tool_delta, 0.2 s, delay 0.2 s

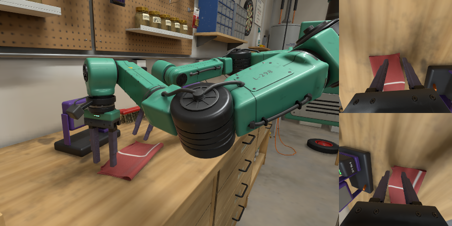R -92 266 677, -33 94 -5, 90 30 -33, 33. L -163 271 497, 0 100 0, -95 0 32, 40. Camera 1207, 1 27 96, 100 -3 0

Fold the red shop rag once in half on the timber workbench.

R511521409484508500526 L503482423500500500519
